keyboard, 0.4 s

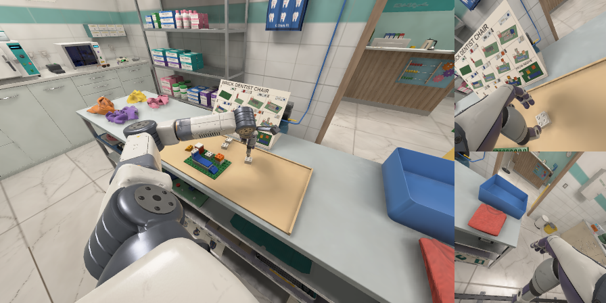R 537 211 -280, 0 100 0, 78 0 62, 96, tips 15 -12 123, 21 106 124, 4 106 125, -13 107 122, -28 104 102. L 102 435 546, 0 100 0, -31 0 -95, 43, tips 15 -18 124, 24 -76 125, 7 -76 126, -10 -40 66, -21 -39 59. Base. Head 52 39. Camera 518, 0 63 78, 100 0 0

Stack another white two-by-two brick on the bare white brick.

L> a1 f44 w1
